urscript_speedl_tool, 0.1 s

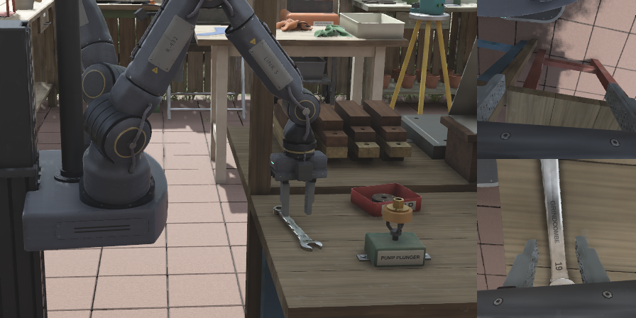R 135 580 1548, 0 100 0, 97 0 26, 40. L -149 364 1929, 0 100 0, -20 0 98, 110. Base. Camera 629, 1 29 96, 100 -2 0

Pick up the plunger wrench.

speedl(in_tool([0.014, -0.008, 0.107, 0.00, 0.00, 0.00]), a=5) # right
rq_move(164) # right
speedl(in_tool([-0.003, 0.001, 0.001, 0.00, 0.00, 0.00]), a=5) # left
rq_move(0) # left
set_base([0.000, 0.000, 0.00])
